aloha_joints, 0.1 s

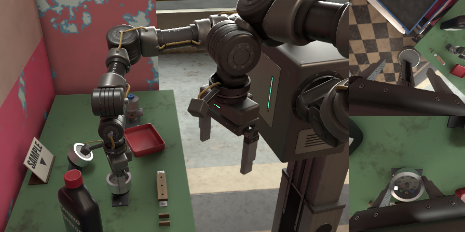R joints 88 10 -107 88 -72 -1 161, 521 -83 60, 0 0 -100, 12 -99 0, 75. L joints 158 43 -118 136 -70 49 -160, 330 280 418, 0 0 -100, 34 -94 0, 110. Torso joints 891. Base. Camera 556 813 862, -20 -82 -54, -97 24 -1
[2.763, 0.754, -2.058, 2.382, -1.221, 0.848, -2.796, 1.00, 1.540, 0.168, -1.873, 1.528, -1.261, -0.015, 2.811, 0.68, 0.891, 0.000, 0.000, 0.000]

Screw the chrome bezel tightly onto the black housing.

[2.763, 0.754, -2.059, 2.381, -1.221, 0.848, -2.796, 1.00, 1.540, 0.167, -1.872, 1.525, -1.263, -0.014, 2.816, 0.66, 0.891, 0.000, 0.000, 0.000]
